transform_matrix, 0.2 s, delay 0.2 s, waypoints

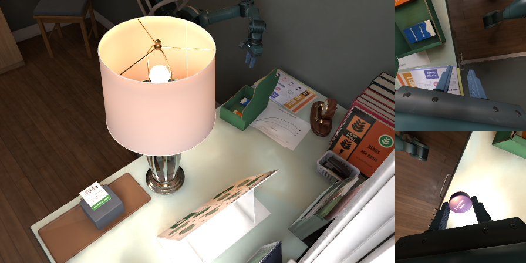R 438 -166 112, 8 -10 -99, 85 53 1, 48. L 438 253 164, -1 -1 -100, -88 47 0, 34. Base. Camera 1081 -971 1136, -41 52 -75, 75 66 5
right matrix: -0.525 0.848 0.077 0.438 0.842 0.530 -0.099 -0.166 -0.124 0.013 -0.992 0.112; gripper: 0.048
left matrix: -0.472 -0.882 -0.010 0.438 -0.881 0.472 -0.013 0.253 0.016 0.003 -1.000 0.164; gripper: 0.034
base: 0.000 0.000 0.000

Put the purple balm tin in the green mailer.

right matrix: -0.445 0.893 0.059 0.502 0.889 0.449 -0.088 -0.017 -0.105 0.014 -0.994 0.124; gripper: 0.042
left matrix: -0.472 -0.881 -0.011 0.438 -0.881 0.472 -0.014 0.252 0.017 0.003 -1.000 0.163
